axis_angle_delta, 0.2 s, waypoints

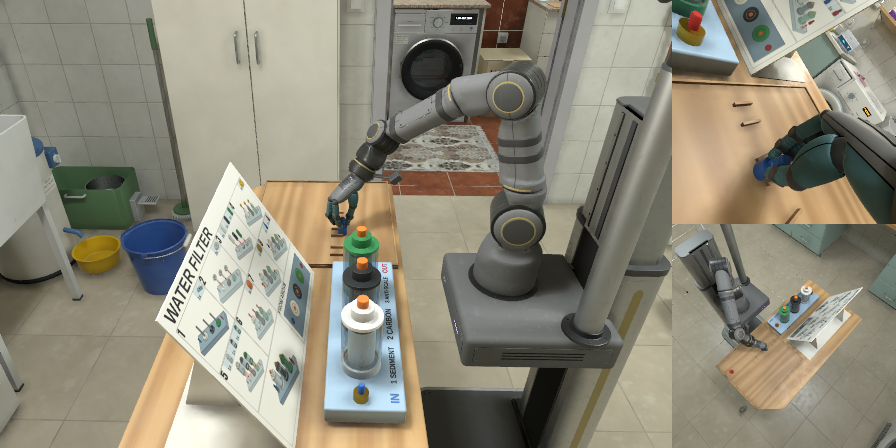R 415 -114 41, 0 0 -100, 89 45 0, 6, tips 13 30 105, 20 49 106, 5 49 106. Base. Camera 408 883 684, 2 -84 -55, -100 -2 0

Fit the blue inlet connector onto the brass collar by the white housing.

position: 0.0 0.0 0.9; gripper: 0.0; thumb: 0.1 0.6 -0.2; index: -0.1 -0.2 -0.1; middle: 0.0 -0.2 -0.1
base: 0.0 0.0 0.0
